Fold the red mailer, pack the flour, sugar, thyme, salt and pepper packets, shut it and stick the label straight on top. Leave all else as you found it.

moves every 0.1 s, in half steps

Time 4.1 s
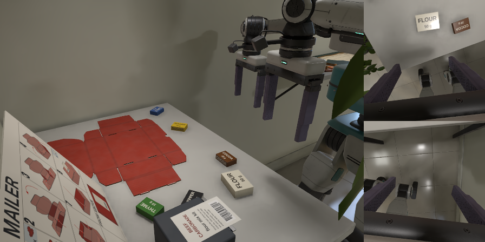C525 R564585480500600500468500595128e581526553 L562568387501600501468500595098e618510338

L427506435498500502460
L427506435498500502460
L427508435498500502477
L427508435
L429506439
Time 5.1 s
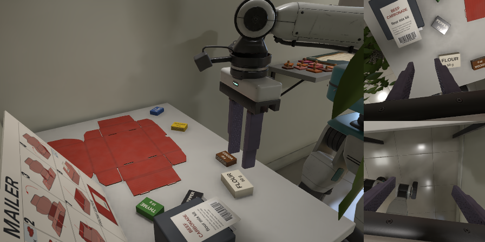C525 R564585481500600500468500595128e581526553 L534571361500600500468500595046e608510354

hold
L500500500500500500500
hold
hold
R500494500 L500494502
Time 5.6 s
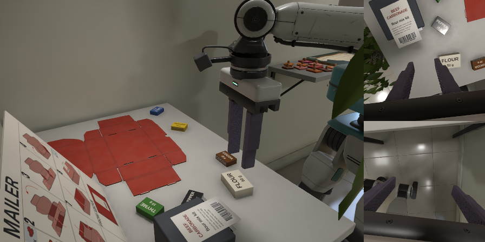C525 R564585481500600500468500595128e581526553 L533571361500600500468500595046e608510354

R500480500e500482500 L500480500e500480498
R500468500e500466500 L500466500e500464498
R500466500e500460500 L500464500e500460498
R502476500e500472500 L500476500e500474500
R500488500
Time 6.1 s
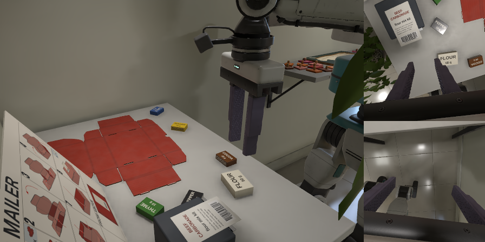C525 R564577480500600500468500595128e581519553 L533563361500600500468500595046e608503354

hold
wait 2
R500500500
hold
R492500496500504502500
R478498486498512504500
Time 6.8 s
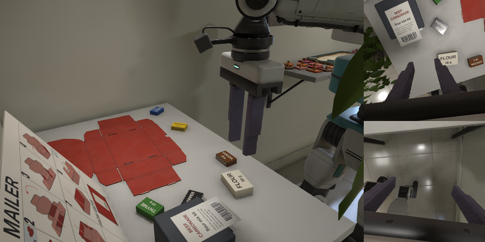C525 R564577480499600500469500595128e581519553 L533563361500600500468500595046e608503354

R458494473496522508500
R437490459494534510500e473516464
R421488447492546514500e467522451
R411486435488556514500e465526441
R405482426484566514500e465530431
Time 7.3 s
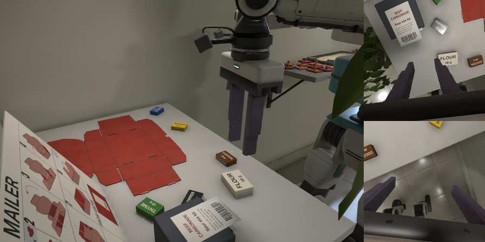C525 R546575468489599496504505600128e574523542 L533563361500600500468500595046e608503354

R405482420482574512500e465530419
R409486415480578510500e469530411
R415490415478582506500e476534406
R427496417476586502500e482532402
R443506421478586498500e490532402
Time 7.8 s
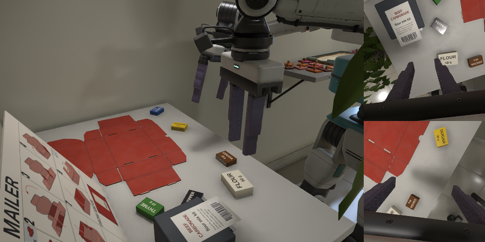C525 R523572446478597491570522568128e566532517 L533563361500600500468500595046e608503354

R459514427480582494500e498532404
R473522434484578490500e507530410
R487528442488572490500e511524416
R499530450492562490500e513520428
R505530458494552490500e515516440
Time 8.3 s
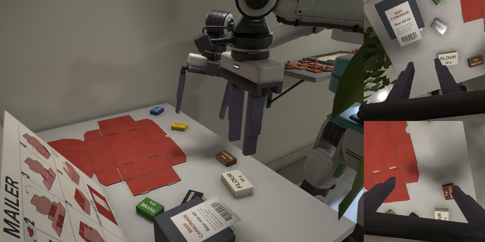C525 R517578429482598493598518503128e567538493 L533563361500600500468500595046e608503354

R509528468496540492500e513514452
R510520478498528494500e509508466
R506512488500516496500e506504480
hold
R502500498
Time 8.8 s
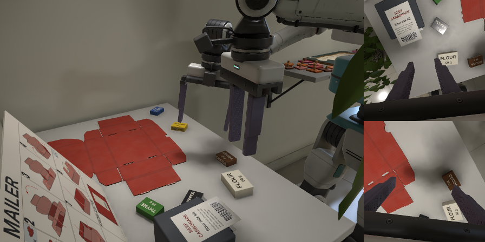C525 R518583424486599495597512480128e570540484 L533563361500600500468500595046e608503354

hold
R500500500
hold
B500500494
B500500482
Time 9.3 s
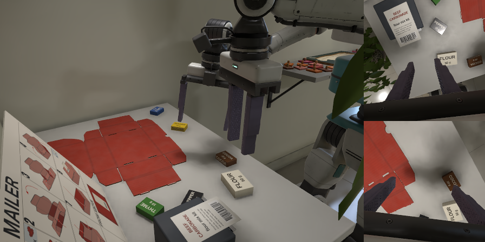C525 R518582425486599496597513479128e570540485 L532563362500600500469500595046e607503354

B500500468
R500500504 L498500504 B500500456
B500500445
R500500502 B500500436
R500500502500502500500 L500500502 B500500430
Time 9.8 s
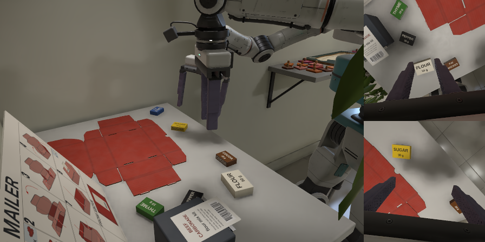C525 R517582456485599498591513460128e578540502 L518563392500600500488500599046e591503367

B500500427
B500500426
R500500500 B500500428
B500500432
B500500439
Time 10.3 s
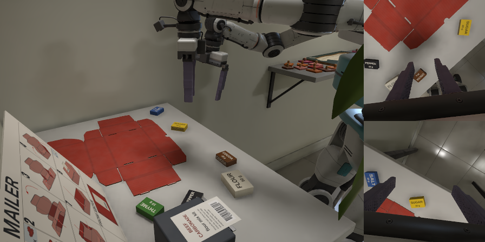C525 R524582497485599502576513437128e596540526 L508563435500600500515500599046e572503392

B500500449
R499500498 B500500460
B500500472
R498500497 L498500497 B500500486
R499500496500498500500 L499500496 B504500498
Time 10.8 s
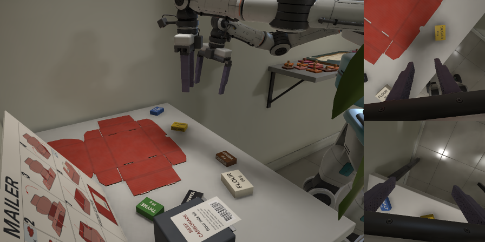C525 R530582513486599504569513429128e607540535 L508563453500600499526501596046e565503406

L499500496 B515500505
B529500509
B543500512
B553501515
B558501517
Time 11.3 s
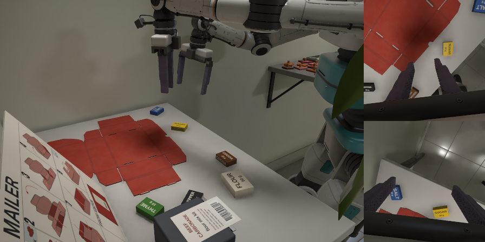C525 R511582512485599503572513432128e587540537 L491563451500600500523500597046e550503405

B559501517
B556501516
B550501514
B539500512
B526500508
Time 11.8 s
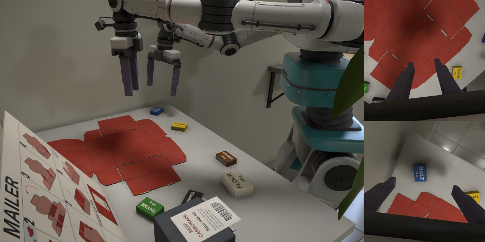C525 R480583509486599502576512436128e554540538 L463564447500600500517500599046e525503405

B512500504
B504500506
B505500518
R499500498 B512501533
L495502496 B519501547
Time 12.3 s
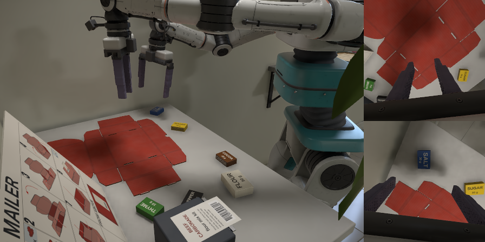C525 R470582499485599501580513442128e544540535 L458563436500600500510500600046e523503400

R496502497 L497502495 B523501558
R499500498 L501500497 B526501566
R501498497 B528502570
L499502498 B528502572
B527502569
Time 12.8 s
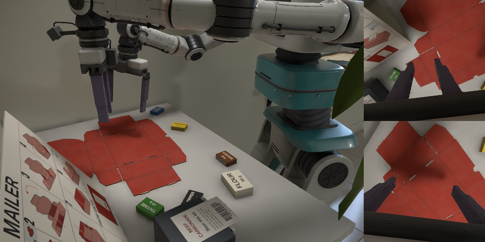C525 R450583459486599497593512464128e514540513 L455564394500600500484500599046e527503377

B524501563
B521501554
B516501543
R500500502 L500498502 B511501529
L500498504 B505500514
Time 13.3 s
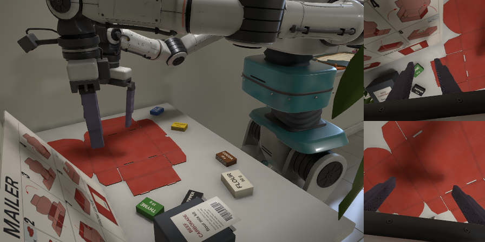C525 R444582432486599495597513480128e495540493 L459564369500600500468500595046e533503362

R500500504 L498498506
hold
hold
hold
R500500500
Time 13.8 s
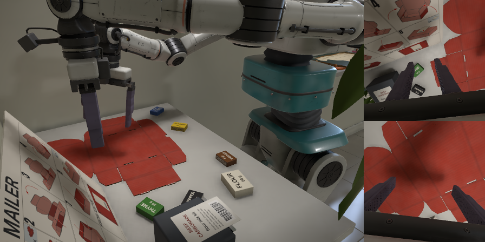C525 R444582432486599495597513480128e495540493 L459563369500600500468500595046e533503362

hold
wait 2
R473506534494524496460e489490532 L494524524502496504500
R445510569488548492460e481480560 L489548550504492508500
R433512585484558492460e485488560 L487558560504490508500
R435512581484558492500 L487554560502490508500
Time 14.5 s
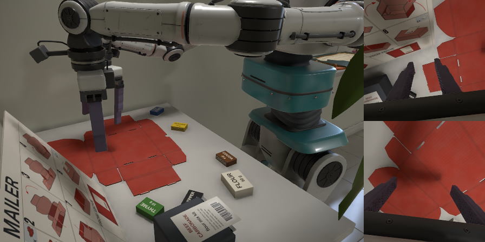C525 R434584443488599491588506453111e492538502 L457572377496600502463497593046e533507361

R437512579486556492460 L487554558504492510500
R435510579486556492460 L487556558504492510500
R439510575488552494460 L487552552504490508500
R447510565490546496460 L489544546504492506500
R465506545494532498460 L494530530502496506500
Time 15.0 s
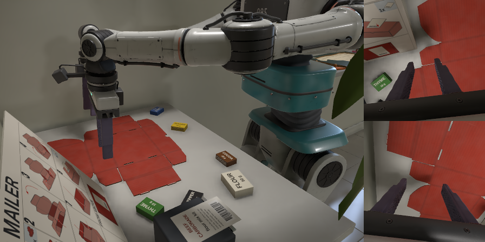C525 R418587464489598484554492416069e490535509 L453586392488599504456491589046e532515364

R480502522496516498477 L496516516
R492500508498506500500 L498506506
hold
L500500500500498500500
R500500500
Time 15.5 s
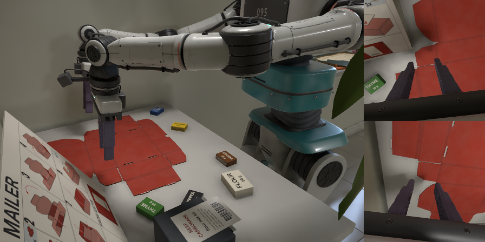C525 R415587467489598483547490413046e490534510 L453588395487599504455490589046e532516365

hold
hold
R498538500 L502538498
R498576502 L502576494
R498588502 L502586494
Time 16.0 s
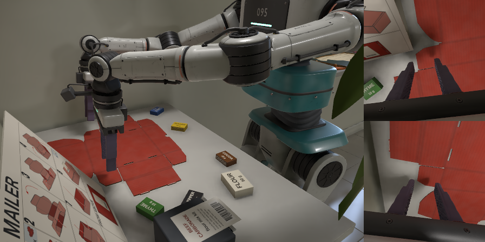C525 R415598467489598483548490413046e491536509 L453598394487599504455490589046e532520365

R498572500 L502572498
R500554500 L502554500
R500540500 L500540500
R500530500 L498530500
R500522500 L498522502
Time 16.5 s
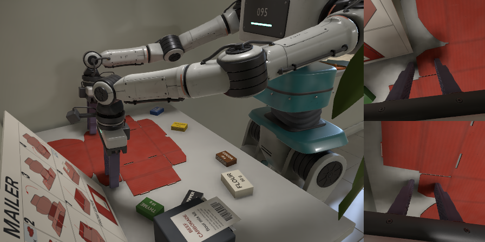C525 R415609467488598483548490413046e492539507 L453609394487599504455490589046e532527369

R500520498 L498520502
R500522498 L498522502
hold
hold
R506512490 L496512510
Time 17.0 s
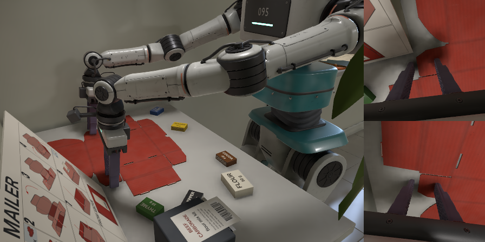C525 R415609467487598484548492412046e492539506 L453610394487599502455492589046e532527370

R510504482 L494504516
R514502478 L490502520
R512500480 L490500520
R506496488 L494496514
R504490490 L494488514
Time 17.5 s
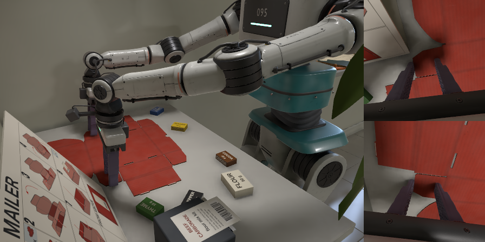C525 R417609465488598484547492412046e493541507 L453609395488599502454492589047e531527372

R506478488 L494476514
R508468484e500500498 L494468516
R508464480 L492464520
R510468478 L490466524
R508478480 L492476522
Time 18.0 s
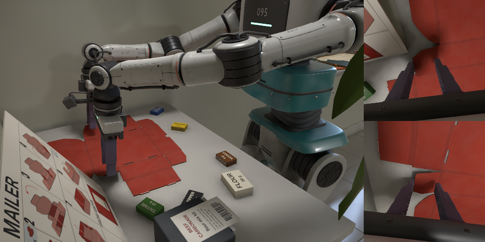C525 R418601463488598484547492412046e493540507 L451601397487599502455492589047e530523372

R506494486 L496492514
R498514498494498496500 L502516502506500502500
R494530508492498496500 L506530492508500504500
R494534508492498496500 L506536492510502504500
R498530504492498496500 L504530496510502504500
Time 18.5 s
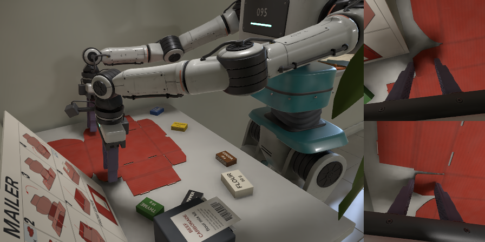C525 R417607465491598480548487413046e492540507 L453607395485599507456487589046e532526368

R502516496 L500516504506500504500
R504504492496500498500 L496504510504500502500
R506496488496500498500 L494496514504500502500
R506490484 L492492518
R510482480494498498500 L490482522506502504500
